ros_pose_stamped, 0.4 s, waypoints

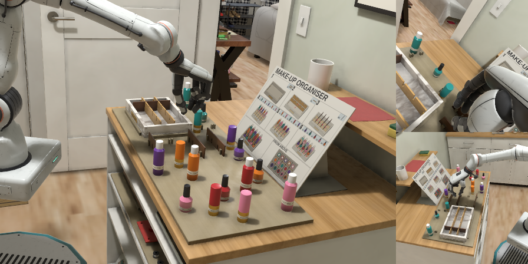R 617 183 137, 4 6 -100, 72 69 7, 15, tips 21 48 176, 34 85 178, 9 85 178, -14 57 94, -31 56 84. Camera 702 -1221 668, -3 92 -40, 99 7 8
pose: {position: {x: 0.6167, y: 0.1826, z: 0.1367}, orientation: {x: 0.390, y: 0.920, z: 0.034, w: 0.008}}
gripper: {position: 0.0154}
thumb: {thumb_x: 0.0211, thumb_y: 0.0481, thumb_z: 0.1764}
index: {index_x: 0.0336, index_y: 0.0848, index_z: 0.1779}
middle: {middle_x: 0.0092, middle_y: 0.0849, middle_z: 0.1779}
ring: {ring_x: -0.0141, ring_y: 0.0573, ring_z: 0.0936}
little: {little_x: -0.0306, little_y: 0.0556, little_z: 0.0842}

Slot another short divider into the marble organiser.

pose: {position: {x: 0.6506, y: 0.1362, z: 0.0981}, orientation: {x: 0.511, y: 0.859, z: 0.028, w: 0.018}}
gripper: {position: 0.0157}
thumb: {thumb_x: 0.0212, thumb_y: 0.0481, thumb_z: 0.1764}
middle: {middle_x: 0.0092, middle_y: 0.0850, middle_z: 0.1779}
ring: {ring_x: -0.0141, ring_y: 0.0573, ring_z: 0.0938}
little: {little_x: -0.0303, little_y: 0.0556, little_z: 0.0843}
